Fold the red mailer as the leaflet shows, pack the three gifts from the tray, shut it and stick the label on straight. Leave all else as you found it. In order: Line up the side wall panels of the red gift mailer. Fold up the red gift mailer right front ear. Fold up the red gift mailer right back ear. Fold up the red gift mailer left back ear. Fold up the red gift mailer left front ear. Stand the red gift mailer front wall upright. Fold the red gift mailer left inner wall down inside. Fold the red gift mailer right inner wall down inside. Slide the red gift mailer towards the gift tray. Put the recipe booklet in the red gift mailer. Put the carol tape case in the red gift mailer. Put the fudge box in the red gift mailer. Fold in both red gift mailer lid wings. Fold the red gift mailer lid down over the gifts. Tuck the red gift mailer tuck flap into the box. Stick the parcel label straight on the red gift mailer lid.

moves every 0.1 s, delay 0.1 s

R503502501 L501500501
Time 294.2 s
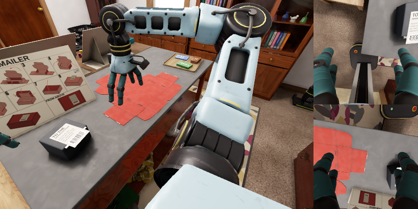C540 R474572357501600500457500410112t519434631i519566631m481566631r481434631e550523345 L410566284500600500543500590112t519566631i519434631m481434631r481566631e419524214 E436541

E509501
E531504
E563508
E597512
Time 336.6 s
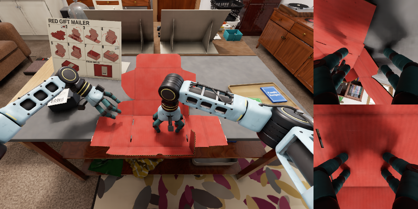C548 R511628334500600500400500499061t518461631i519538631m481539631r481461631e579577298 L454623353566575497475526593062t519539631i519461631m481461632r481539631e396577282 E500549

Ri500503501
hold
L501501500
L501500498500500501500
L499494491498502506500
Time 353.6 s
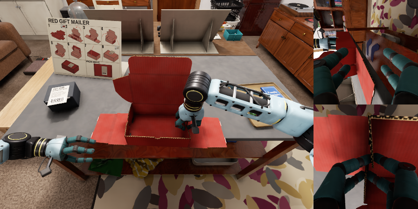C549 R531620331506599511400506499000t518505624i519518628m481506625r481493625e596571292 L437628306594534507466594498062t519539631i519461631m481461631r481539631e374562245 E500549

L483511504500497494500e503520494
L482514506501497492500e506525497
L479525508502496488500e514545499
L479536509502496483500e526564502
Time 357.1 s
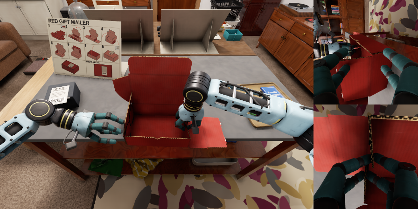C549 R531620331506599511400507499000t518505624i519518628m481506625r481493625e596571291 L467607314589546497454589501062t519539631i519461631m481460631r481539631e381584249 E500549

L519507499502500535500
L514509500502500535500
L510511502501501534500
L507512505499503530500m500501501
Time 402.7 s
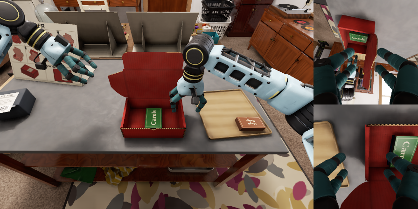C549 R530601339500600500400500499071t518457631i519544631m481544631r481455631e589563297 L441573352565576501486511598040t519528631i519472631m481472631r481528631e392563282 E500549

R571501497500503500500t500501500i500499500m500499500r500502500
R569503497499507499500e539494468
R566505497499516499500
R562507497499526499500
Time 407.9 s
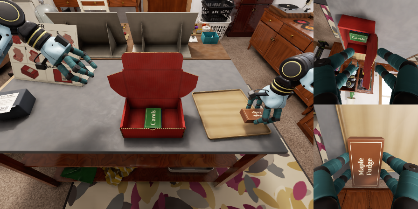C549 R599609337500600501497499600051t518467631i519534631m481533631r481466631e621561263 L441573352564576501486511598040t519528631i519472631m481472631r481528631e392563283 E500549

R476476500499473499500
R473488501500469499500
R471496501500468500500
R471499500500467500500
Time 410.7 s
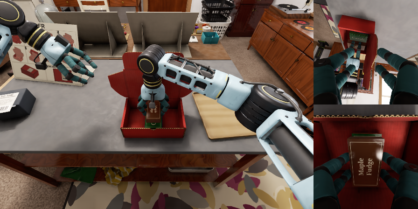C549 R496613342501600499400501499051t518467631i519534631m481533631r481466631e562565303 L441573352565576501486511598040t519528631i519472631m481472631r481528631e392563282 E500549

R502518500
hold
hold
hold
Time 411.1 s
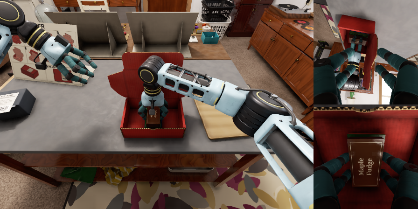C549 R496619343500600500400500500051t518467631i519534631m481533631r481466631e562568303 L441573352565576501486511598040t519528631i519472631m481472631r481528631e392563282 E500549

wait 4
R502500499
hold
hold
hold
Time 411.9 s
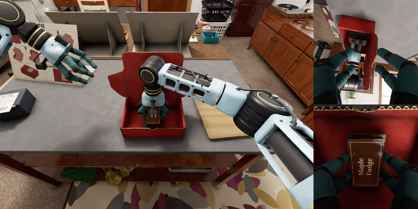C549 R497619343500600500400500500051t518467631i519534631m481533631r481466631e562569303 L441573352565576501486511598040t519528631i519472631m481472631r481528631e392563282 E500549

Rt500507499i500491499m500491499r500507499
Rt500502500i500497500m500497500r500502500
R501499499t500499500i500501500m500501500r500499500
R501497499t500497500i500503500m500503500r500497500
R501488499t500495500i500505500m500505500r500495500
R502479498t500494500i500505500m500506500r500494500
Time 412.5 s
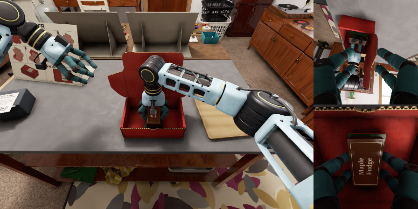C549 R497618343500600500400500500056t518464631i519536631m481536631r481464631e562568303 L441573352565576501486511598040t519528631i519472631m481472631r481528631e392563282 E500549

R508468496t500496500i500503500m500504500r500497500
R517462494
R532468493e529485499
R546478493e541488495
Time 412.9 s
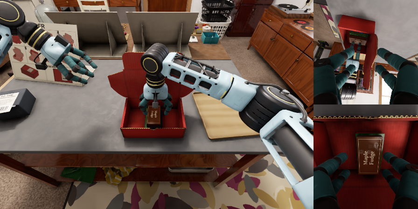C549 R500607341500600501400500500064t518460631i519540631m481540631r481460631e565565303 L441573352565576501486511598040t519528631i519472631m481472631r481528631e392563282 E500549

R556487493e547493491
R559489493499498500500
R557484494501486505500
R555478496502474510500
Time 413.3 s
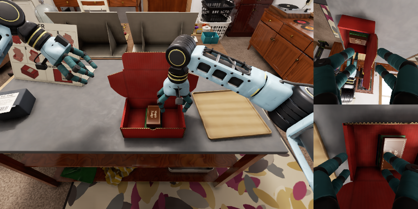C549 R518602340499600501400499498064t518460631i519540631m481540631r481460631e580562300 L441573352565576501486511598040t519528631i519472631m481472631r481528631e392563282 E500549

R554473497504465514500
R553472499505462515500
R549472502507461516500
R544473506509461517500
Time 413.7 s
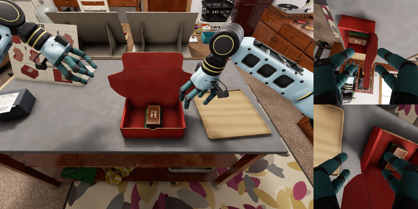C549 R535592339482598503410485459064t518460631i519540631m481540631r481460631e599562291 L441573352565576501486511598040t519528631i519472631m481472631r481528631e392563282 E500549

R536475512512463518500
R529476517515465518500
R524477521517466519500
R523477522518467519500
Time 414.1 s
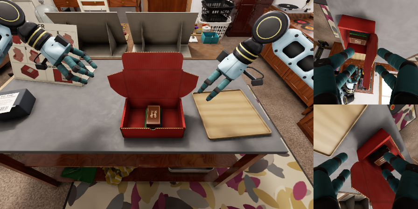C549 R547583344459591503442477422064t518460631i519540631m481540631r481460631e608562283 L441573352565576501486511598040t519528631i519472631m481472631r481528631e392563282 E500549

R522477522518467520500
R521478521517469518500
R514485514512478513500e492495509
hold
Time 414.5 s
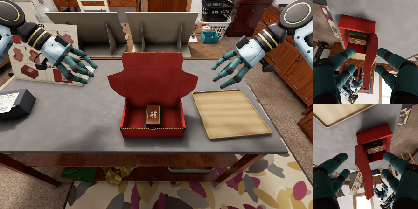C549 R554574352438579500481486403064t518460631i519540631m481540631r481460631e608562283 L441573352564576501486511598040t519528631i519472631m481472631r481528631e392563282 E500549

R502499500503497502500
hold
hold
R482501509505496496500t500506500i500494500m500494500r500506500 L515502511505506504500t500495500i500505500m500506500r500495500
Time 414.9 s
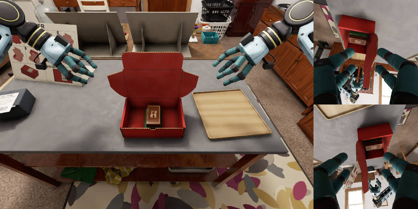C549 R555573353436576500487489401064t518460631i519540631m481540631r481460631e607562284 L441573352564576501486511598040t519528631i519472631m481472631r481528631e392563282 E500549

R465503518509492493500t500512500i500488500m500488500r500512500 L528504522510512507500
R455509521510490492500t500512500i500488500m500488500r500512500 L536510525511514508500t500495500i500505500r500495500
R459516516508492494500t500512500i500488500m500488500r500512500 L533518519508510506500t500497500i500506499m500506499r500494499
R467521508505496496500t500504499i500494499m500494499r500506499 L528523508t500491497i500515495m500515495r500485495
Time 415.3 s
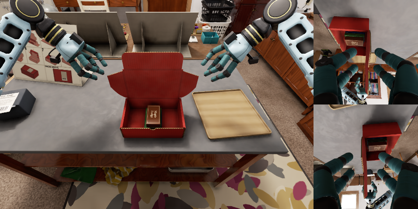C549 R545575358441581501496498400042t518471631i519529631m481530631r481470631e601561289 L449575358559581500498501600030t519523631i519477631m481477631r481523631e398562289 E500549

R475524502t500515496i500477493m500477493r500523493 L522524501503502501500t500499500i500501500m500500499r500500501
R479526500t500504499i500494499m500494499r500506499 L519524499t500502501i500497501m500496501r500504501
R482526500t500514496i500480493m500480493r500520493 L517524499501500500500i500493502
R488518500t500496502i500507503m500507503r500493503 L512517500
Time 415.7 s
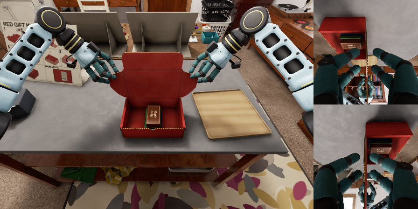C549 R536583360443582502498501400017t518482629i519515629m481515629r481485628e596564292 L457583360558582501501498600025t519521631i519481630m481480630r481520631e402565291 E500549

R494510499 L506509499
hold
hold
hold
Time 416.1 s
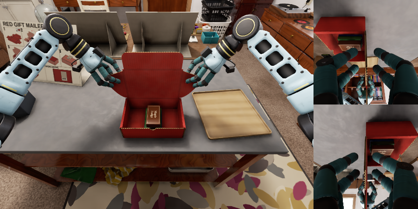C549 R533587360443582502498501400025t518479631i519520631m481521631r481479631e596566292 L459587360558582501501498600028t519522631i519478631m481478631r481522631e403567291 E500549

L500501499
Ri500501500
hold
R499500499
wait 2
R500501499
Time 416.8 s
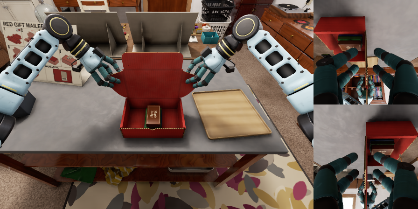C549 R533587360443582502498501400028t518478631i519522631m481522631r481478631e595566293 L459587360558582501501498600028t519522631i519478631m481478631r481522631e403567291 E500549

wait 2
Rt500505500i500494500m500495500r500505500 Lt500495500i500504500m500505500r500496500
hold
Rt500505500m500494500r500505500 Lt500495500i500504500m500505500r500496500
Rt500505500i500494500m500494500r500505500 Lt500495500i500504500m500505500r500496500
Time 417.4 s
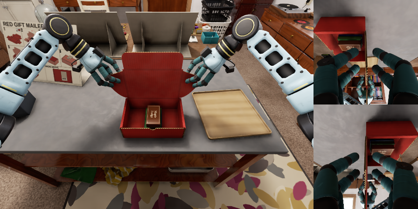C549 R533587360443582502498501400020t518482631i519518631m481519631r481481631e595566293 L459587360558582501501498600022t519519631i519481631m481481631r481520631e403567291 E500549

Rt500505500i500494500m500495500r500505500 Lt500495500i500504500m500505500r500496500
Rt500505500i500494500m500494500r500505500 Lt500495500i500504500m500505500r500496500
Rt500505500i500494500m500494500r500505500 Lt500495500i500504500m500505500r500496500
Rt500505500i500494500m500494500r500505500 Lt500495500i500504500m500505500r500496500
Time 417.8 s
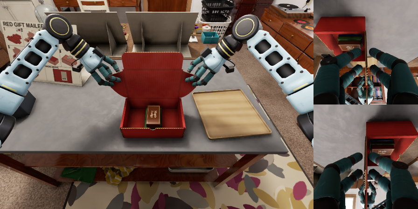C549 R533587360443582502498501400008t518488631i519512631m481513631r481487631e595566293 L459587360558582501501498600012t519513631i519485631m481487631r481515631e403567291 E500549

Rt500505500i500494500m500494500r500505500 Lt500494500i500504500m500505500r500496500
Rt500505500m500495500r500505500 Lt500494500i500504500m500505500r500496500
Rt500501499i500497499m500498499r500502499 Lt500499500i500504501m500505500r500496501
Rt500513493i500479488m500480489r500519489 Li500504500m500500499r500496500
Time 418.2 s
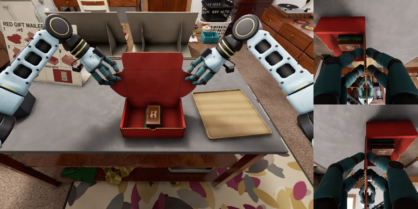C549 R533587360443582502498501400000t518492632i519508632m481508632r481491632e595566293 L459587360558582501501498600001t519507632i519489631m481492631r481511631e403567291 E500549

Rt500524484i500464472m500465473r500535474 Li500499500m500500499r500495500
Rt500531478i500457460m500458461r500542462 Lt500491496i500509495m500512495r500490495
Rr500541464 Lt500478488i500527483m500530482r500473483
Rt500529479m500459462 Lt500470479i500540468m500542466r500461467
